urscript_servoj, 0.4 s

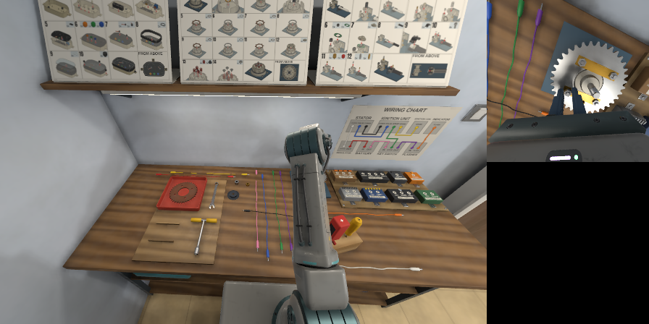R joints -4 55 -33 75 32 59 117, 660 -163 102, -1 0 -100, 47 -89 0, 15. Torso joints 591. Base. Head 2 41. Camera 7 153 761, 75 3 -66, 4 -100 0
servoj([-0.0659, 0.9686, -0.5837, 1.3153, 0.5585, 1.0272, 2.0494])
rq_move(221)
set_torso([0.591])
set_base([0.000, 0.000, 0.0000])
set_head([0.0399, 0.7190])

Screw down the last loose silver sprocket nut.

servoj([-0.0238, 0.9484, -0.5025, 1.3151, 0.4779, 1.0036, 1.7241])
rq_move(192)
set_base([0.000, 0.000, 0.0002])
